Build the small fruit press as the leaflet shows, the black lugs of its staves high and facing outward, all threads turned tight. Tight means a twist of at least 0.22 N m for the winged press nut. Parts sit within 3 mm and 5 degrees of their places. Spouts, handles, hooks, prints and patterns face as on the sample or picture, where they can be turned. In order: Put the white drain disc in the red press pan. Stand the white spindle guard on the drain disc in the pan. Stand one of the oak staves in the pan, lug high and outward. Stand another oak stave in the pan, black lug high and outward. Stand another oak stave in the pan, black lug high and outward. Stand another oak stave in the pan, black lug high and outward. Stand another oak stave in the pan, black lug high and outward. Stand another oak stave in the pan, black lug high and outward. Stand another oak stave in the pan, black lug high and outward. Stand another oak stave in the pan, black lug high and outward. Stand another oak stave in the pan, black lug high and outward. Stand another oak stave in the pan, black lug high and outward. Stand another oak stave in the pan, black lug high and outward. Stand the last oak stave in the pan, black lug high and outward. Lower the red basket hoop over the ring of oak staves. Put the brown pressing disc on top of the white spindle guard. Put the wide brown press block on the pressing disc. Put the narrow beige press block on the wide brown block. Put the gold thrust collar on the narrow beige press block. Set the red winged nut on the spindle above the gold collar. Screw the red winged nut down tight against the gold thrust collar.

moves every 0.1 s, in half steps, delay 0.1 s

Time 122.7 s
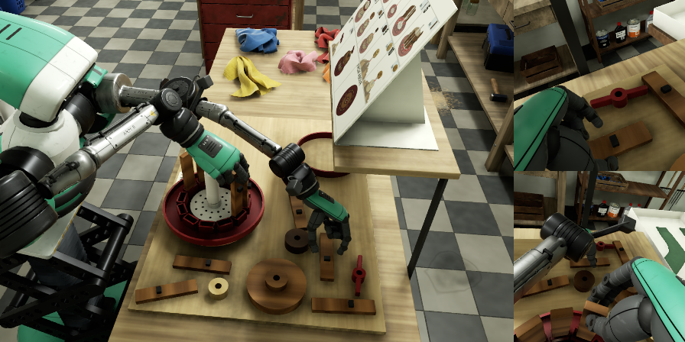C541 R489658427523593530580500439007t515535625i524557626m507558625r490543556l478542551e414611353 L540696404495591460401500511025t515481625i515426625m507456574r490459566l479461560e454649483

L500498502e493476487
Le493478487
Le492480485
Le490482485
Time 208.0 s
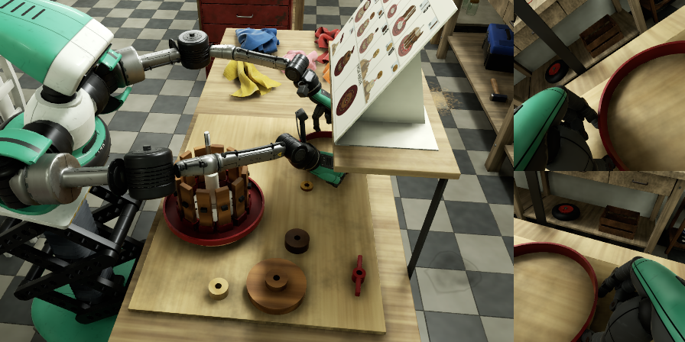C541 R549697473506587549599500489028t513517624i515577625m506543574r490540566l479539560e447644412 L554698519499599490401500510022t513479624i515427625m506457570r490460562l479460556e453651561

R479436476500494500500t505501500i501498500e486460463 L473434459500498500500t503501500i501499500m500500501r500499500
R469442455500492500500e479458440 L459440440500494500500r500500501l500500501
R463452440502490500500e473468422 L449450425500492500500t503502501m500500502r500500502
R460458434502488500500t506501500e469474421 L445456420500492500500m500500502l501500502
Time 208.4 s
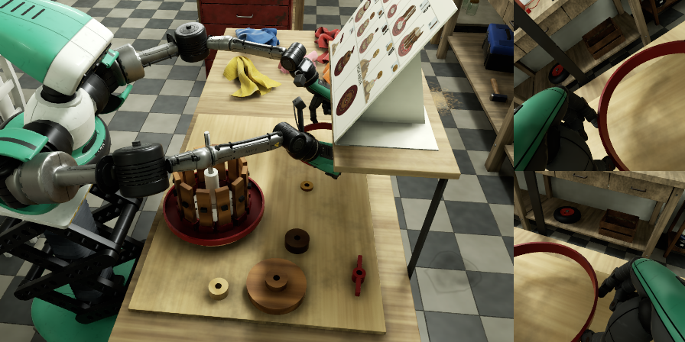C541 R546685467505587549600499491028t513517624i515577625m506543574r490540566l479539560e444637404 L550686513499600490400500508023t512480624i515426625m506457570r490459561l478461555e452645562

R458458434502488500500 L443460420498492500500r500500502
R459458436502488500500i502498500 L443462420498492500500
R459460436502488502500 L443458420500490500500m500500501l500500501
R458460434502488502500t506502500 L443458418500490500500i501500500
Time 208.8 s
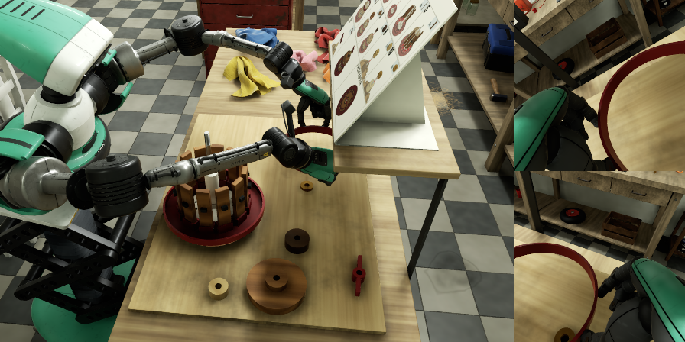C541 R538678452502587549600499499028t514517624i515576625m506543574r490540566l479539560e438633388 L539679498500599490400500501025t512481624i515425625m506457571r490459564l479461557e451639561

R456458434502490500500e459492442 L443458420498492500500m500500501e503464472
R455456439500490500500e456490447 L441456422498492500500
R454448449500490500500t506502500e463488458 L440446432500492500500
R453436461502490500500 L441436444500494500500
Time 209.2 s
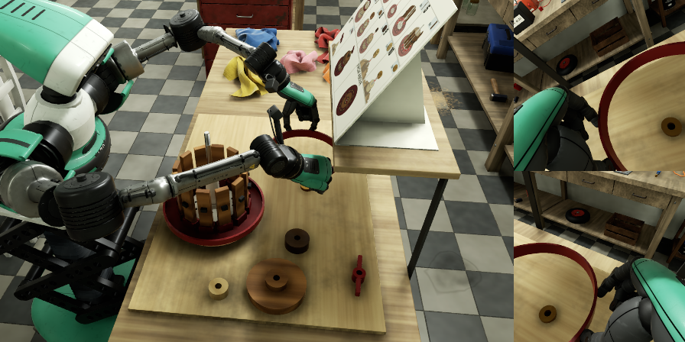C541 R530670437498587549600499505028t515517624i515577625m506543574r490540566l479539560e429632376 L528671484501599490400500494025t511481624i515425625m506457572r490459564l479461558e452633556

R451426479 L443426462r500500501
R451418495500496502500 L447418480498500500500
R453414507t506503499i501498499 L449414490498500500500
R453412511e473466495 L451414493
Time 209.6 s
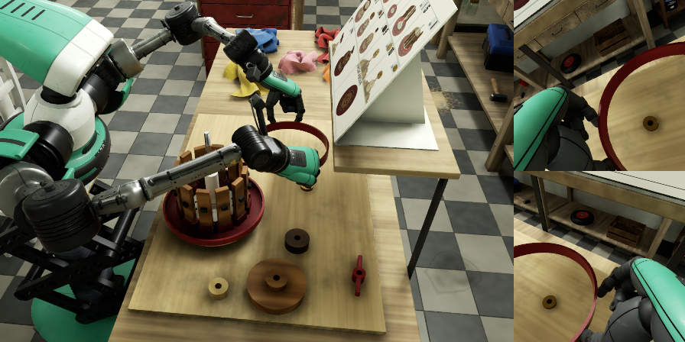C541 R521657430496587549600499509028t515517624i515577625m506543574r490540566l479539560e422628369 L517657476501600490400500490025t511481624i515424625m506457572r490459565l479461558e450626553

R453414511502498500500t506503500e471466495 L451414495
R451416509t504503500i500498500e473468497 L449414494
R444424504t502507500i501494500m500500499r500500499l500500499e471478491 L442422486500500500500
R435432495500496500500t502512499i501489499m500500497r500500497l500500497e462484482 L435432479
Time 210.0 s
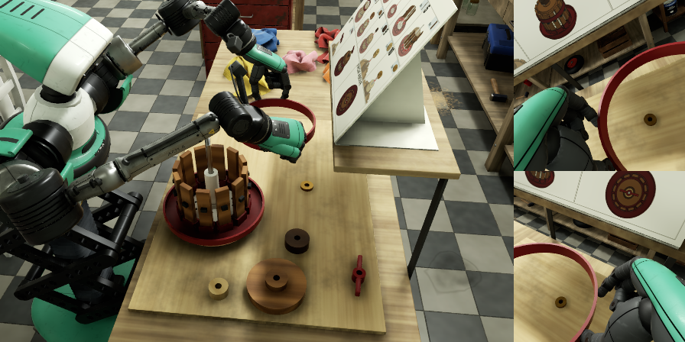C541 R512640431496587549600499509029t514516624i515577625m506543574r490540566l479539560e416622368 L508641477501599490401500490025t511481624i514424625m506457572r490459565l479461558e446619553

R426450484t503515498i502486498l501500497e451494471 L424450470
R417470475t503512499i502488499m500500497r500500497e443506462 L417472461498500500500
R414496471502498502500t504506499i502493499m500500497r500500497l501501498e439522455 L415496455
R418512469t504501500i501497500m500500497l500500498 L418512453
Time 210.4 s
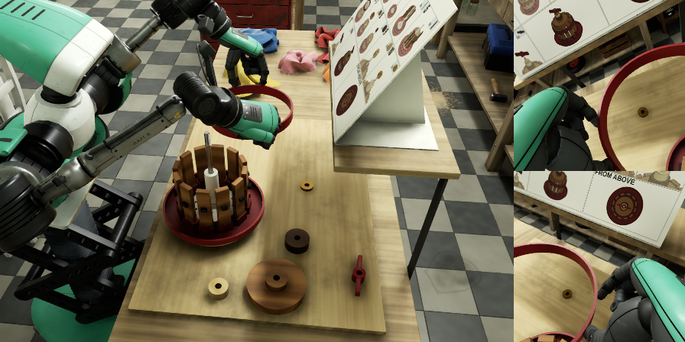C541 R498631426496587549599499510019t511524623i514573625m506543571r490540563l479539557e406621362 L493631472501599490401500489026t510481624i514424625m506457572r490459565l479461558e443614551

R424536472t504499500i501499500m500500497r500500497l500500498e447554454 L425534456500500502500e496488484
R433552477500496500500t504498501i501500500r500501498l500501498 L433552459
R446566482t504497501i501501500m500501499r499501499l500501500 L446568466
R454572487m500501501r499501501 L455574471
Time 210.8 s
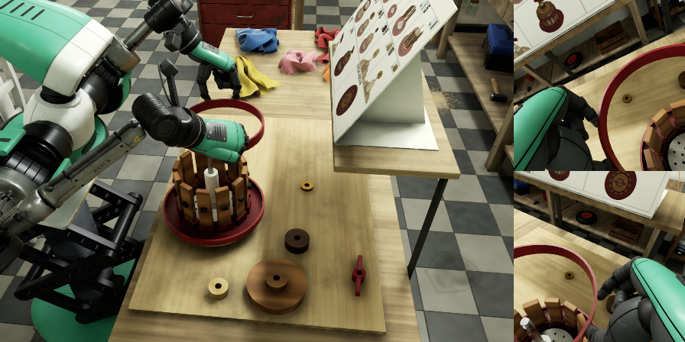C541 R483637419496587549599499510020t511523623i514573625m506543568r491540560l479540554e394631352 L478637465501600490401500488026t510482624i514425625m506457572r490459565l479461558e442612549

R467572496t505498500i501500500m500500502r500500502l500499502 L470572481
R480566500i501500500m500500503r500500503l500499502 L483564488e510512497
R491554505t506499501l500499502 L493552493
R495538507t506499501i501500501m500500502r500500502 L497536494
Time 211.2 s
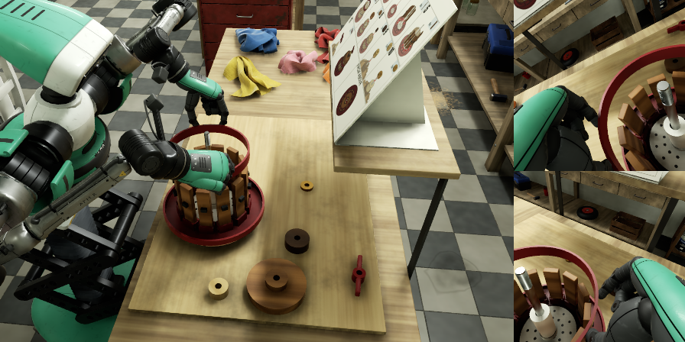C541 R477651416495587549599499511024t509520623i514574625m506544569r490541561l479540556e386641348 L472652461501600490401500488026t510482624i515424625m506457572r490459565l479461558e445615548

R495520507m500500502l501500501 L500518496
R497506506502498500500l501500501
Ri501500500r500500501 L498498496
Rm500500501l500500501
